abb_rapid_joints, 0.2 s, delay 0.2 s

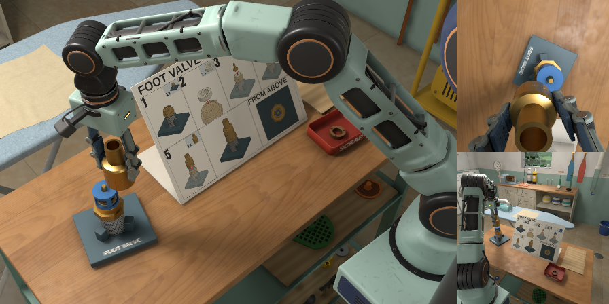R joints -35 41 4 68 -4 72 -77, 506 363 240, -1 -1 -100, 89 45 -1, 58. Torso joints 373. Base. Camera -191 638 1097, 52 -41 -75, -61 -79 1
MoveAbsJ [-35.0,40.5,4.5,68.1,-3.5,72.3,-77.3], vmax, fine, tool0;
g_MoveTo 57.8;
Set_torso [372.6];
Set_base [0.0,0.0,0.0];

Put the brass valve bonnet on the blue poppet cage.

MoveAbsJ [-34.3,48.3,7.5,58.9,-6.3,73.2,-93.1], vmax, fine, tool0;
g_MoveTo 48.1;
